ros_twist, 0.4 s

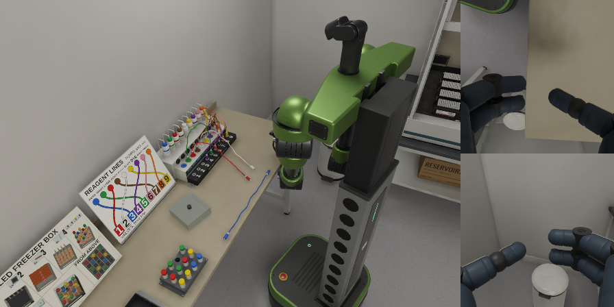R 329 -638 930, 53 -84 -6, -84 -54 8, 22, tips 0 -20 130, 12 19 131, -12 19 131. L 422 -200 899, 2 -12 -99, 98 22 0, 22, tips 0 20 129, 12 -19 131, -12 -19 131. Base. Camera -408 990 2121, 54 -52 -67, -74 -67 -7

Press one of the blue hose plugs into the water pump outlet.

right_twist: {linear: {x: 0.000, y: 0.002, z: 0.001}, angular: {x: 0.00, y: 0.00, z: 0.00}}
right_gripper: {position: 0.022}
right_thumb: {thumb_x: 0.000, thumb_y: 0.000, thumb_z: 0.000}
right_index: {index_x: 0.000, index_y: 0.000, index_z: 0.000}
right_middle: {middle_x: 0.000, middle_y: 0.000, middle_z: 0.000}
left_twist: {linear: {x: 0.000, y: 0.001, z: 0.000}, angular: {x: 0.00, y: 0.00, z: 0.00}}
left_gripper: {position: 0.022}
left_thumb: {thumb_x: 0.000, thumb_y: 0.000, thumb_z: 0.000}
left_index: {index_x: 0.000, index_y: 0.000, index_z: 0.000}
left_middle: {middle_x: 0.000, middle_y: 0.000, middle_z: 0.000}
cmd_vel: {linear: {x: -0.049, y: 0.248}, angular: {z: 0.034}}
